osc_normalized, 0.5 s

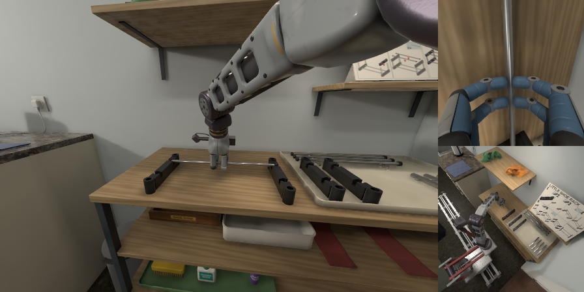R 839 256 33, 42 0 -91, 91 0 42, 7, tips 18 -12 129, 18 10 130, -18 11 130, -18 -12 130. Base. Head 7 18. Camera 327 201 271, 94 11 -31, 12 -99 0

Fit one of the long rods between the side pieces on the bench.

[-0.002, 0.000, -0.056, 0.000, 0.000, 0.000, 1.00, 0.000, 0.000, 0.000, 0.000, 0.000, 0.000, 0.000, 0.000, 0.000, 0.000, 0.000, 0.000, 0.000, 0.000, 0.000, 0.000, 0.000]
